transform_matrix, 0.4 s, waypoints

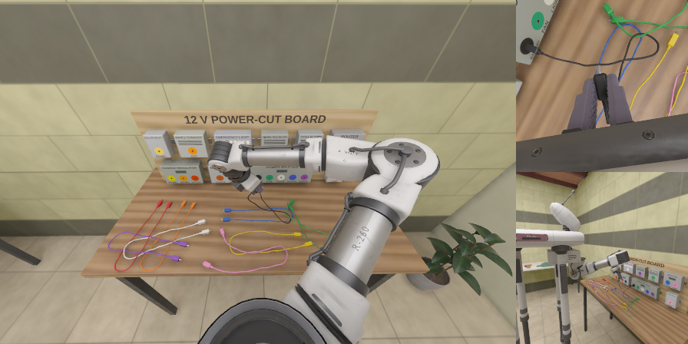R 690 30 992, 34 -38 -86, -76 -65 -1, 13. Base. Camera 255 5 1442, 76 4 -65, 6 -100 0
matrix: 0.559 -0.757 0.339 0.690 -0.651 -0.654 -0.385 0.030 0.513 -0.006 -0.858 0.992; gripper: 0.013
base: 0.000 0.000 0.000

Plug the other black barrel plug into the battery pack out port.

matrix: 0.787 -0.386 0.481 0.737 -0.337 -0.922 -0.189 0.097 0.517 -0.014 -0.856 0.953; gripper: 0.000
